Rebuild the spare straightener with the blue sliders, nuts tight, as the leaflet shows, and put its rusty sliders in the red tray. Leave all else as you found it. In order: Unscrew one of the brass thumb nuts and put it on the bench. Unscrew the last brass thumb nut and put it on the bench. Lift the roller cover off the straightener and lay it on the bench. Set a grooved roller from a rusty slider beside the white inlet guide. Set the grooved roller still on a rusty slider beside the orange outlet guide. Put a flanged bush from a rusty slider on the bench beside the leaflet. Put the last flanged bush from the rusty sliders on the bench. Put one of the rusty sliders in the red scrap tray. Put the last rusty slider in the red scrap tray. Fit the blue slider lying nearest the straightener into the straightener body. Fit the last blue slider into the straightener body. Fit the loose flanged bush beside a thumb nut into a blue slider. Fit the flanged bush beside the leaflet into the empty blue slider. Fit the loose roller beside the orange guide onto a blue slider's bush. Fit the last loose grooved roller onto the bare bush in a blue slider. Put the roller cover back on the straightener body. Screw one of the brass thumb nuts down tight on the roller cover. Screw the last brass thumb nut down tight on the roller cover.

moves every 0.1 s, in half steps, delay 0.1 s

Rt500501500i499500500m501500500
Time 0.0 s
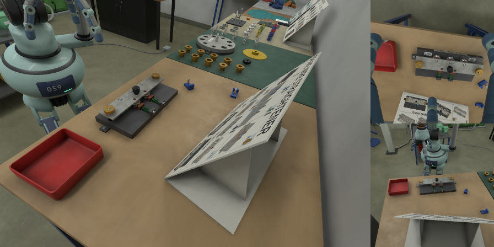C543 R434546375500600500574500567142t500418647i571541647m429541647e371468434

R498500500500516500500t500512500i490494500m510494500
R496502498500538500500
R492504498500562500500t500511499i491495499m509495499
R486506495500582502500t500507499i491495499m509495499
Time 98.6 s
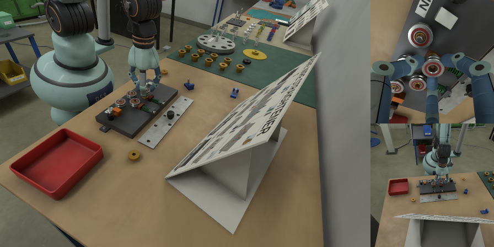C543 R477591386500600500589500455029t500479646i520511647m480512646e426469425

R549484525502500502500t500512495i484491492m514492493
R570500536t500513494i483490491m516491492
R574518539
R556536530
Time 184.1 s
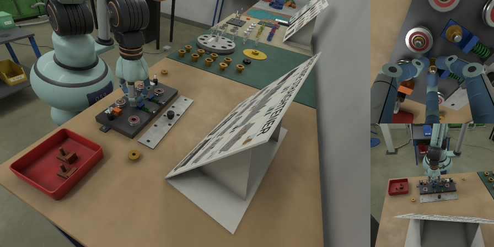C543 R471595373500600500590500456014t500486647i513507646m486508647e429470419

Rt500485499i512507500m488507499
hold
Rt500498500m497502500
hold
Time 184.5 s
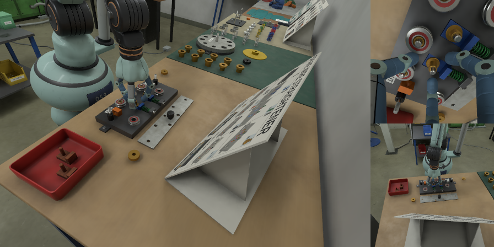C543 R471595373500600500590500456045t500469646i526515646m474515646e429470419

hold
R500498500
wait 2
R500496500
R500490500
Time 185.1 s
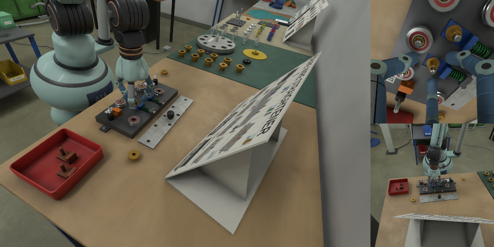C543 R471595373500600500590500455045t500469647i527515646m473516646e429470419

R500480500
R500470500
R503464490
R504466476
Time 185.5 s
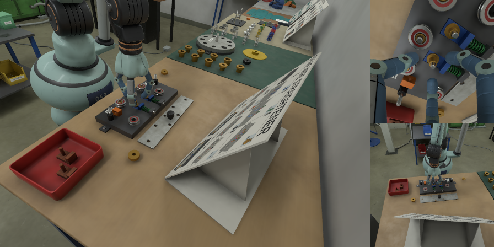C543 R471591373500600500590500455045t500469647i527515646m473516646e427469421

R507476454502500502500
R512488431
R515500425500500500500
R512510433
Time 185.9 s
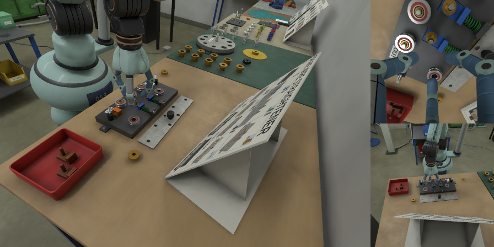C543 R472585364499600500590501456045t500469647i527515646m473516646e429471418

R507516452
R504518474
R501514490
R500506498
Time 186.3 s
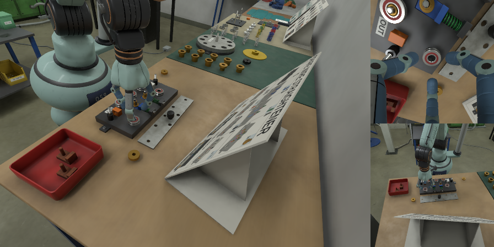C543 R474588353500600501590501456045t500469647i527515646m473516646e433474410

hold
hold
R500514500
R500526502
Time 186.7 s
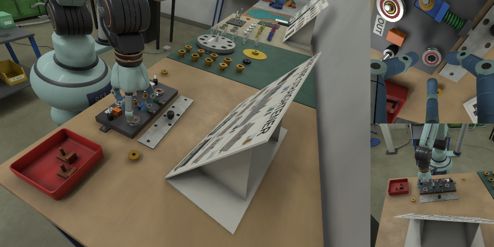C543 R474589352500600500590500456045t500469647i527515646m473516646e433474410

R500528502
R500526500
R500520500
R500512500
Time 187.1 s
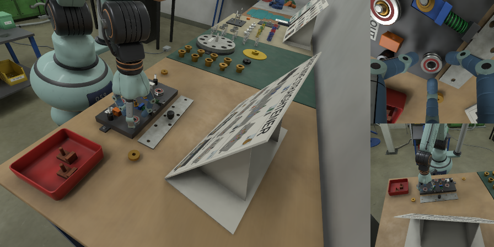C543 R474595353500600500590500456045t500469647i527515646m473516646e435476407

R500506500
hold
hold
hold
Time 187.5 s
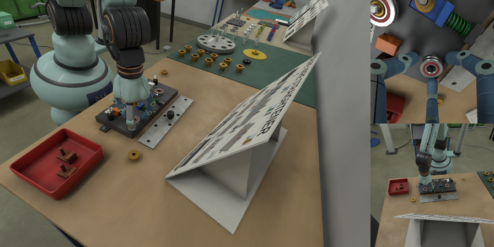C543 R474597353500600500590500456045t500469647i527515646m473516646e436477407

Rt500505500i496498500m504498500
hold
Rt500505500i496498500m504498500
Rt500505500i496498500m504498500
Rt500505500i496498500m504498500
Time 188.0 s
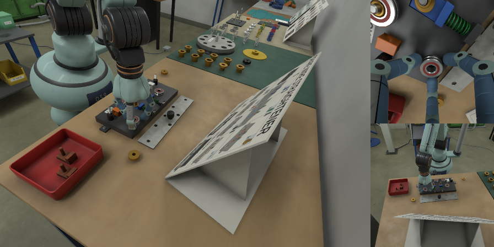C543 R474597353500600500590500456036t500475647i523513646m477514646e436476407

Rt500505500i496498500m504498500
Rt500499500i496498500m499500500
Rt500503499i497499499m503498499
Rt500508497i491495496m509494496
Rt500511495i489494494m513492494
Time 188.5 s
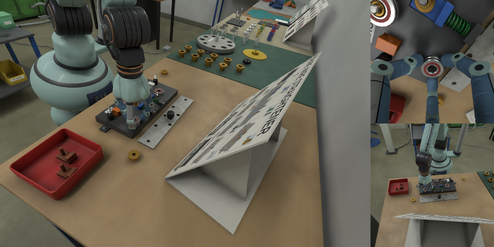C543 R474596353500600500590500456032t500477647i520511647m478513647e436476407

R500494500t500510496i490494495
R500482500500500498500
R498470506
R497462516
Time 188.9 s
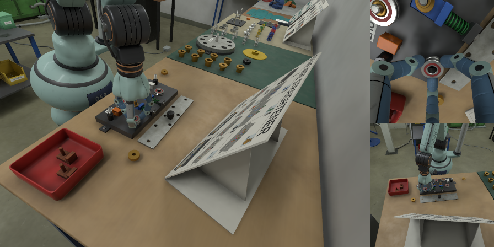C543 R474595353500600500590500456029t500479646i518511646m479513646e435476408

R496464538
R492474564i490494495
R489488575t500511495i488493494m514491493
R490498569t500512494i487492493m516490492
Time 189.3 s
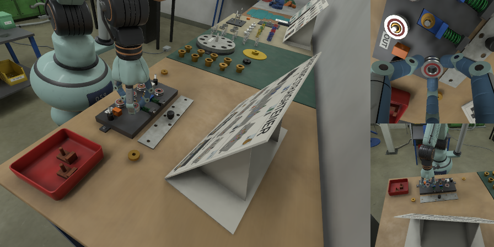C543 R473588361501600500590499456029t500479646i518511646m479513646e430471416

R493504552t500513495i486492493
R496506532
R497506516m516489492
hold
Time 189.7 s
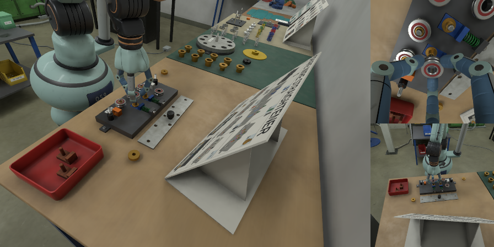C543 R471588373501600500590499455028t500479646i518511646m480513646e426469422

hold
R500500500
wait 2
R498502502500500502500
R498504504
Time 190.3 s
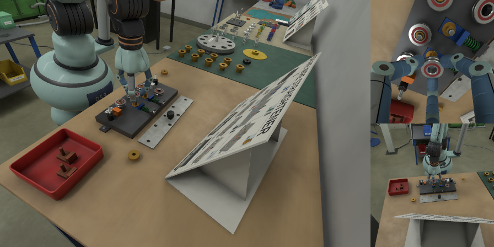C543 R471589373501600500590499456028t500479646i518511646m479513646e426469422

R500506502
R500508500
R500510500
R500512500
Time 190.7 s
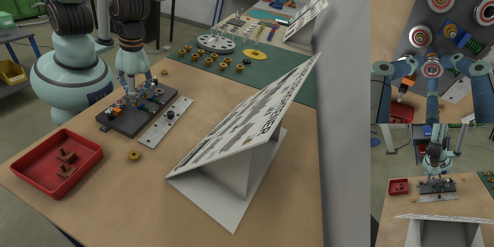C543 R471590374500600500590500456028t500479646i518511646m479513646e426469422

R500516500
R500520500
R500522500
R500518500
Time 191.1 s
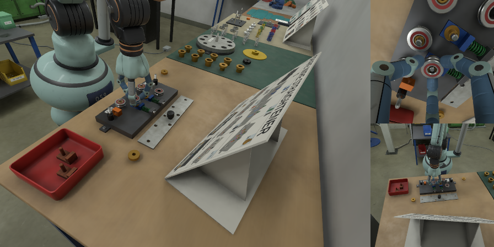C543 R471593374500600500590500455028t500479646i518511646m479512646e428470420

hold
hold
Rt500510496i490494496m513492494
Rt500503499i497498499m504497499
